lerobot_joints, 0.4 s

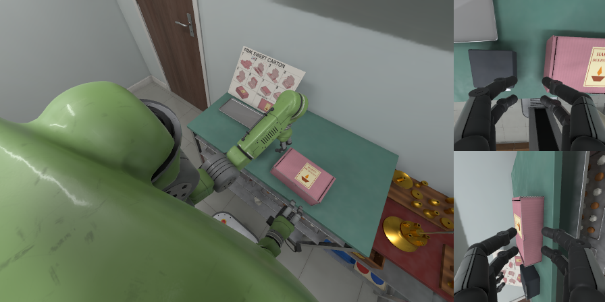R joints -80 -55 29 108 79 99 66, 336 -103 891, 94 -8 -34, -34 3 -94, 40, tips 19 -28 147, 18 28 146, -18 28 146, -18 -28 146. L joints -11 -13 76 55 120 147 -142, 512 112 971, 10 -2 -100, -7 -100 1, 40, tips 18 28 146, 18 -28 147, -18 -28 147, -18 28 147. Torso joints 733. Base. Camera 82 43 1562, 38 31 -87, 64 -77 0
{"right_j1.pos": -79.7, "right_j2.pos": -55.4, "right_j3.pos": 28.9, "right_j4.pos": 108.4, "right_j5.pos": 79.1, "right_j6.pos": 98.7, "right_j7.pos": 65.8, "right_grip.pos": 31, "right_thumb_x.pos": 18.5, "right_thumb_y.pos": -27.5, "right_thumb_z.pos": 146.7, "right_index_x.pos": 18.4, "right_index_y.pos": 28.0, "right_index_z.pos": 146.5, "right_middle_x.pos": -18.4, "right_middle_y.pos": 27.9, "right_middle_z.pos": 146.3, "right_ring_x.pos": -18.4, "right_ring_y.pos": -27.6, "right_ring_z.pos": 146.4, "left_j1.pos": -11.5, "left_j2.pos": -12.9, "left_j3.pos": 75.7, "left_j4.pos": 55.3, "left_j5.pos": 120.2, "left_j6.pos": 147.2, "left_j7.pos": -142.2, "left_grip.pos": 31, "left_thumb_x.pos": 18.4, "left_thumb_y.pos": 28.0, "left_thumb_z.pos": 146.4, "left_index_x.pos": 18.4, "left_index_y.pos": -27.7, "left_index_z.pos": 147.0, "left_middle_x.pos": -18.4, "left_middle_y.pos": -28.3, "left_middle_z.pos": 146.9, "left_ring_x.pos": -18.4, "left_ring_y.pos": 27.9, "left_ring_z.pos": 146.8, "t1.pos": 732.6, "forward.pos": 0.0, "left.pos": 0.0, "turn_left.pos": 0.0}

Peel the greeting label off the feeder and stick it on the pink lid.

{"right_j1.pos": -79.8, "right_j2.pos": -55.4, "right_j3.pos": 28.9, "right_j4.pos": 108.3, "right_j5.pos": 79.0, "right_j6.pos": 98.9, "right_j7.pos": 65.7, "right_grip.pos": 31, "right_thumb_x.pos": 18.5, "right_thumb_y.pos": -27.9, "right_thumb_z.pos": 145.9, "right_index_x.pos": 18.4, "right_index_y.pos": 28.2, "right_index_z.pos": 146.5, "right_middle_x.pos": -18.4, "right_middle_y.pos": 27.5, "right_middle_z.pos": 146.2, "right_ring_x.pos": -18.4, "right_ring_y.pos": -27.8, "right_ring_z.pos": 146.3, "left_j1.pos": -11.6, "left_j2.pos": -12.8, "left_j3.pos": 75.9, "left_j4.pos": 54.9, "left_j5.pos": 119.8, "left_j6.pos": 147.2, "left_j7.pos": -142.3, "left_grip.pos": 31, "left_thumb_x.pos": 18.4, "left_thumb_y.pos": 28.1, "left_thumb_z.pos": 147.2, "left_index_x.pos": 18.4, "left_index_y.pos": -27.7, "left_index_z.pos": 146.9, "left_middle_x.pos": -18.4, "left_middle_y.pos": -28.4, "left_middle_z.pos": 146.8, "left_ring_x.pos": -18.4, "left_ring_y.pos": 27.9, "left_ring_z.pos": 146.8, "t1.pos": 732.5, "forward.pos": 0.0, "left.pos": 0.0, "turn_left.pos": 0.0}
